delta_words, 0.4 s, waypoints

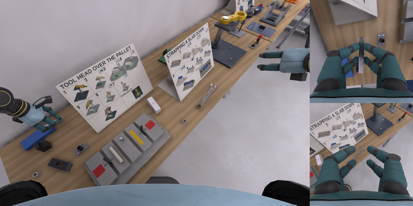R 389 317 376, -7 64 76, 100 0 9, 24, tips 19 -20 131, 19 20 131, -19 20 131, -19 -20 131. L -432 538 248, 14 98 12, 58 2 -82, 5, tips 19 11 129, 19 -11 130, -19 -11 131, -19 11 130. Base. Head 0 57. Camera 1504, 0 84 54, 100 0 0

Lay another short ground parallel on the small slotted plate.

R near 1 tipaway 0 close 1i500500500m500500500r500499500 L right 117 near 67 tipnear 1 cw 31 close 5t500478488i500533477m500536475r500465475 B500500500
